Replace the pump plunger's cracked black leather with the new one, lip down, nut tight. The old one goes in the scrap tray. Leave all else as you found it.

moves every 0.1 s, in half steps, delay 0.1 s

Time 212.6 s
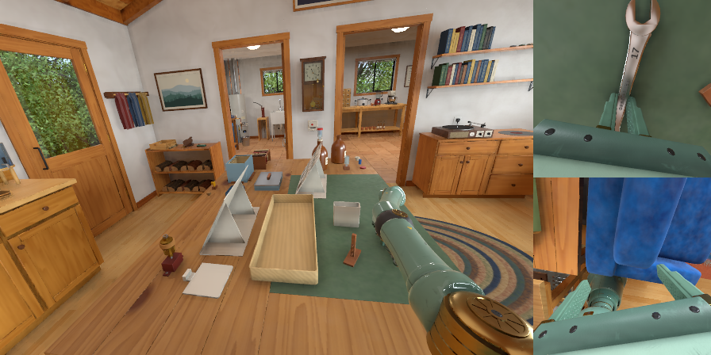C521 R689598198500600500525500403110e650561139 L613663440500600499400500507016e580597377

hold
L499500502502500501529
hold
hold
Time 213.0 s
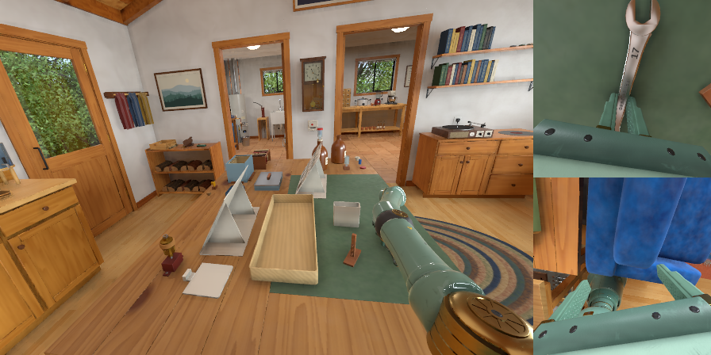C521 R689598198500600500525500403110e650561139 L613663440500600499400500507045e580597377

hold
L500494500
L500460500
L501422496501500498540
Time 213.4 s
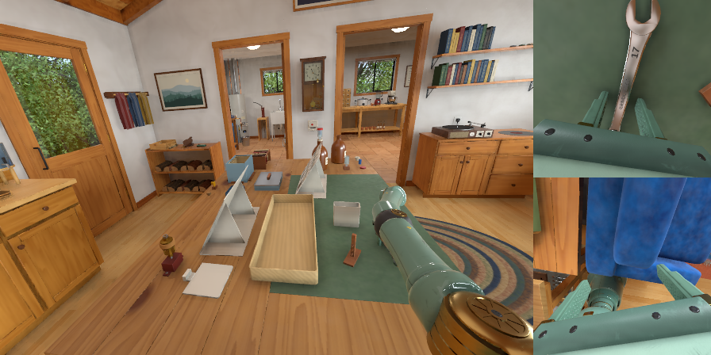C521 R689598198500600500525500403110e650561139 L613659441500600500400500507045e579595378

L504396482501500498540
L507386469500500500532
L511384466
L511388466
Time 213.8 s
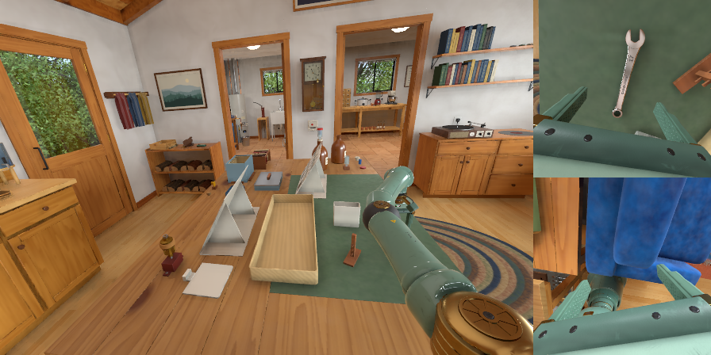C521 R689598198500600500525500403110e650561139 L615635435501600501400501507110e570589378

L507404469
L505426474
L504458484
hold
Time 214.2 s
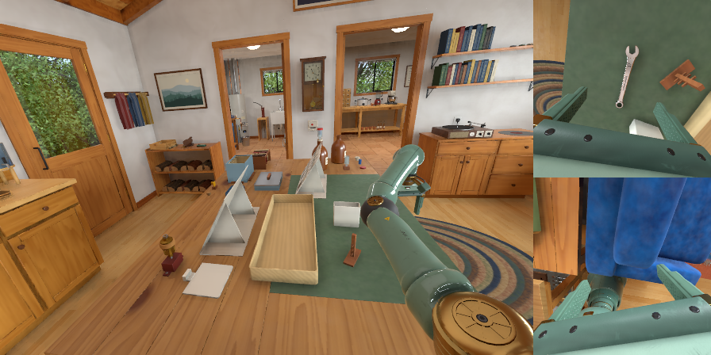C521 R689598198500600500525500403110e650561139 L616619430500600500400500507110e570586378

hold
L500500500
hold
hold
